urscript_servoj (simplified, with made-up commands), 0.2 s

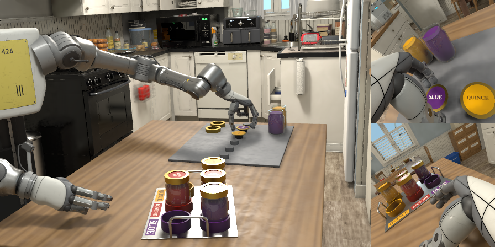R joints 43 33 -67 99 18 -21 109, 624 99 45, -12 88 -47, 99 14 0, 75, tips 11 5 134, 26 97 136, 7 97 136, -11 44 71. L joints -31 68 20 101 34 -69 74, 341 811 34, 1 2 -100, -33 -94 -2, 58, tips 12 -13 134, 25 -88 136, 7 -88 135, -11 -43 72. Torso joints 753. Base. Camera 1614 -246 484, -82 51 -25, 54 84 -6
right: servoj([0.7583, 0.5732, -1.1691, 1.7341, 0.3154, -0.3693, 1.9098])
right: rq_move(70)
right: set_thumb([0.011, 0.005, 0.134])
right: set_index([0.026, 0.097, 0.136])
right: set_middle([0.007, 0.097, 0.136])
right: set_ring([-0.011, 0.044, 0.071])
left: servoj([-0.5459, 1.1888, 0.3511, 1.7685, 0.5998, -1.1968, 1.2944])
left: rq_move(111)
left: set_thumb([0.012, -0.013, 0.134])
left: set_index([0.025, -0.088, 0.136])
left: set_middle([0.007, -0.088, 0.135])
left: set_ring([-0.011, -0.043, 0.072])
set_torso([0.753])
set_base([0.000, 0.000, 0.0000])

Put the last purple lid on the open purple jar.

right: set_index([0.026, 0.096, 0.136])
left: servoj([-0.5463, 1.1860, 0.3503, 1.7691, 0.5975, -1.1947, 1.2946])
left: rq_move(129)
left: set_thumb([0.013, -0.018, 0.134])
left: set_index([0.025, -0.083, 0.136])
left: set_middle([0.007, -0.083, 0.135])
left: set_ring([-0.011, -0.043, 0.071])
set_base([0.000, 0.000, 0.0003])
